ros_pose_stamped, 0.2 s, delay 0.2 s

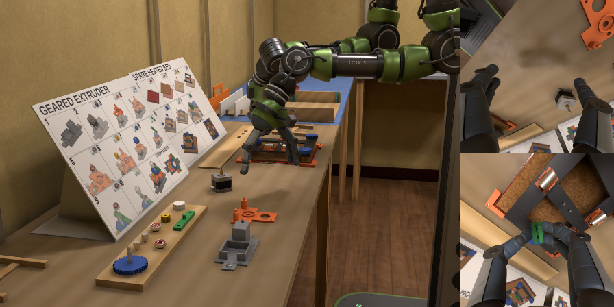R 460 -15 71, -3 0 -100, -77 64 3, 11, tips 0 -14 145, 12 14 147, -12 15 146. L 370 328 76, 0 0 -100, 71 71 0, 122, tips 0 70 146, 12 -69 147, -12 -69 147. Base. Camera 146 1482 444, 26 -93 -28, -97 -26 -2
right_pose: {position: {x: 0.4603, y: -0.0150, z: 0.0706}, orientation: {x: 0.425, y: -0.905, z: -0.008, w: 0.014}}
right_gripper: {position: 0.0109}
right_thumb: {thumb_x: 0.0000, thumb_y: -0.0139, thumb_z: 0.1447}
right_index: {index_x: 0.0115, index_y: 0.0137, index_z: 0.1466}
right_middle: {middle_x: -0.0115, middle_y: 0.0145, middle_z: 0.1465}
left_pose: {position: {x: 0.3696, y: 0.3277, z: 0.0762}, orientation: {x: 0.383, y: 0.924, z: 0.000, w: 0.002}}
left_gripper: {position: 0.1215}
left_thumb: {thumb_x: 0.0000, thumb_y: 0.0700, thumb_z: 0.1458}
left_index: {index_x: 0.0115, index_y: -0.0686, index_z: 0.1470}
left_middle: {middle_x: -0.0115, middle_y: -0.0686, middle_z: 0.1468}
base: {forward: 0.0000, left: 0.0000, turn_left: 0.000}

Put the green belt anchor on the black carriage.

right_pose: {position: {x: 0.4103, y: -0.0048, z: 0.0692}, orientation: {x: 0.652, y: -0.757, z: -0.018, w: 0.017}}
right_gripper: {position: 0.0000}
right_thumb: {thumb_x: 0.0000, thumb_y: -0.0026, thumb_z: 0.1402}
right_index: {index_x: 0.0115, index_y: 0.0038, index_z: 0.1428}
right_middle: {middle_x: -0.0115, middle_y: 0.0057, middle_z: 0.1433}
left_pose: {position: {x: 0.3695, y: 0.3277, z: 0.0762}, orientation: {x: 0.383, y: 0.924, z: 0.001, w: 0.002}}
left_index: {index_x: 0.0115, index_y: -0.0693, index_z: 0.1470}
left_middle: {middle_x: -0.0115, middle_y: -0.0693, middle_z: 0.1469}
base: {forward: -0.0001, left: 0.0000, turn_left: 0.000}
